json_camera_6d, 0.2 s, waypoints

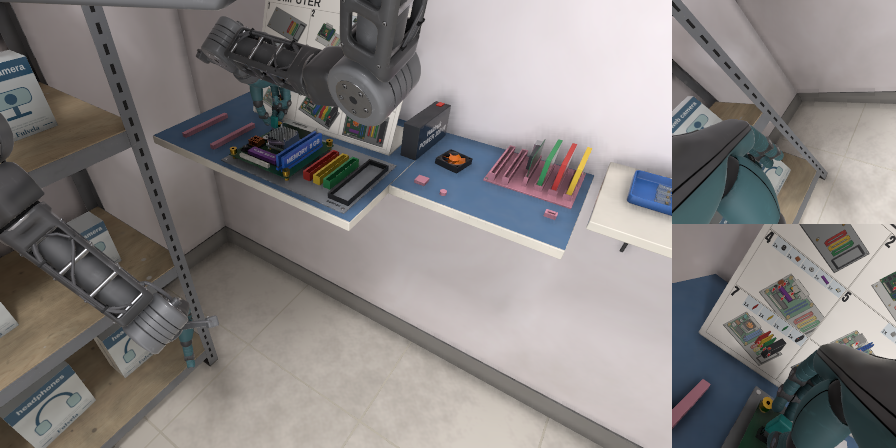R -150 -253 961, 3 75 66, 57 -56 60, 19, tips 15 30 124, 24 64 125, 6 64 125, -10 40 66. L -308 242 851, 0 77 64, 34 60 -72, 96, tips 15 12 123, 21 -106 124, 4 -106 125, -13 -107 122. Camera 1364, 0 -77 -64
{"right": {"position": [-0.150, -0.253, 0.961], "rotation": [-0.822, -0.359, 0.443, 0.569, -0.558, 0.604], "gripper": 0.019, "thumb": [0.015, 0.030, 0.124], "index": [0.024, 0.064, 0.125], "middle": [0.006, 0.064, 0.125], "ring": [-0.010, 0.040, 0.066]}, "left": {"position": [-0.308, 0.242, 0.851], "rotation": [0.940, -0.214, 0.267, 0.342, 0.598, -0.725], "gripper": 0.096, "thumb": [0.015, 0.012, 0.123], "index": [0.021, -0.106, 0.124], "middle": [0.004, -0.106, 0.125], "ring": [-0.013, -0.107, 0.122]}}

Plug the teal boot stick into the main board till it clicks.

{"right": {"position": [-0.149, -0.252, 0.960], "rotation": [-0.819, -0.382, 0.428, 0.574, -0.556, 0.601], "gripper": 0.019, "thumb": [0.014, 0.031, 0.123], "index": [0.024, 0.064, 0.125], "middle": [0.006, 0.064, 0.125], "ring": [-0.010, 0.040, 0.066]}, "left": {"position": [-0.308, 0.242, 0.851], "rotation": [0.940, -0.214, 0.267, 0.342, 0.598, -0.725], "gripper": 0.096, "thumb": [0.015, 0.012, 0.123], "index": [0.021, -0.106, 0.124], "middle": [0.004, -0.106, 0.125], "ring": [-0.013, -0.107, 0.122]}}
